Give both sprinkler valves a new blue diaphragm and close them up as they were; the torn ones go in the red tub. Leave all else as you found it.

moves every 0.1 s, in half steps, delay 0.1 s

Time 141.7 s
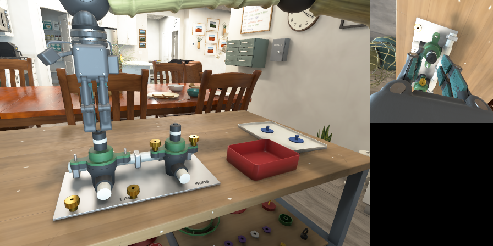C518 R455532355500600500463500593042e567457394

R500514500
R500528500
R500536500
R500536500
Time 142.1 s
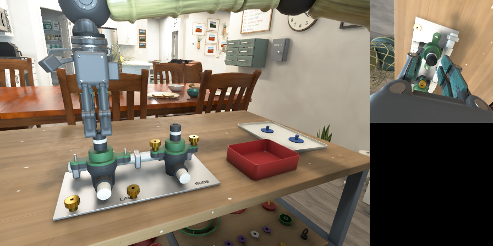C518 R455536355500600500463500593042e566458394

R501530498
R501522498
R500512500
hold
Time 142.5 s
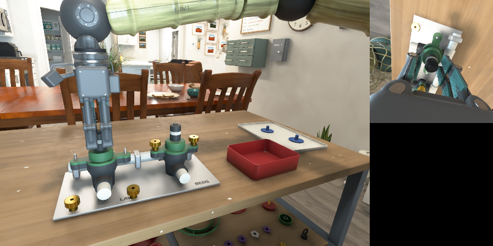C518 R455542355500600500463500593042e565461395

hold
R500498500500500500478
hold
hold
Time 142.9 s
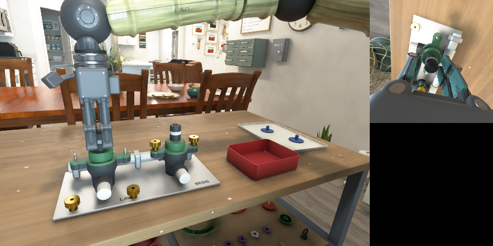C518 R455542355500600500463500593036e565462395

hold
hold
hold
R501486498
R501472498
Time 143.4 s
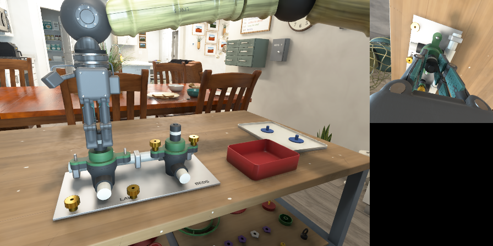C518 R455542355500600500463500593025e565462395

R502464501
R503464505
R517472524
R532482546
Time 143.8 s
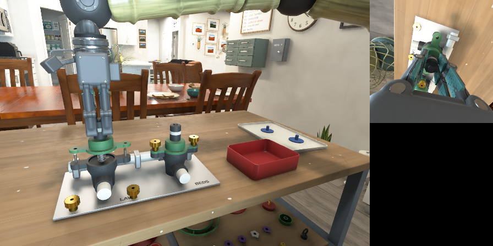C518 R455535356500600500463500593025e567458395

R549496570
R559510583
R560520585
R560522585
